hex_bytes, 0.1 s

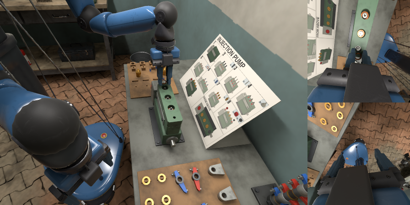R -136 409 123, 0 100 0, -56 0 -83, 94. L 52 403 479, 5 97 -24, -98 0 -20, 23. Base. Camera 590, 2 74 67, 100 -3 0

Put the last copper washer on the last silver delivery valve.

80080080080080080000083A7F781080481A803C53800800800
